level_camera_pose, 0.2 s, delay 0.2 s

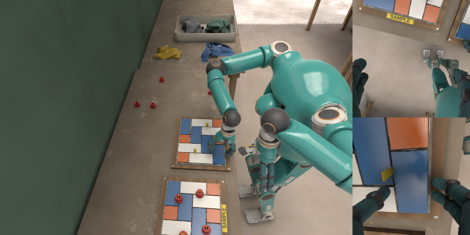R 162 949 675, -13 99 2, 99 13 -10, 62, tips 0 -40 146, 12 39 147, -12 39 147. L 240 711 432, 0 100 0, -9 0 100, 126, tips 0 75 145, 12 -74 147, -12 -74 147. Base. Camera 995, -4 72 69, 100 5 0
R540737419487599502599513490062t500500500i500500500m500500500 L560678358500600500491500600126t500500500i500500500m500500500 B500500500

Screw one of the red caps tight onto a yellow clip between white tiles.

R541729433489599502599511490067t500498500i500502500m500502500
